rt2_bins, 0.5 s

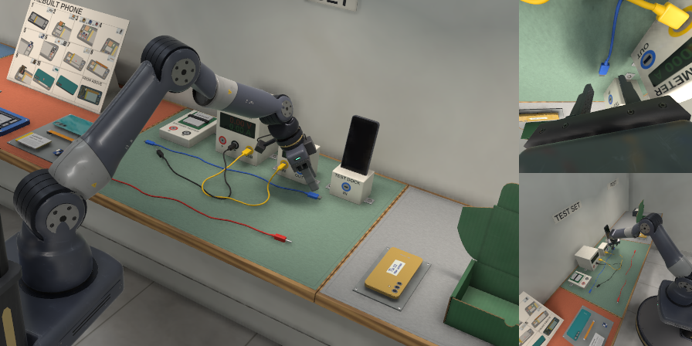R 609 -369 53, 22 -45 -87, 90 44 0, 49. Base. Camera -783 -755 910, 80 31 -51, 39 -92 7

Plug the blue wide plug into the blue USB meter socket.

0 128 127 101 128 128 129 142 128 128 128
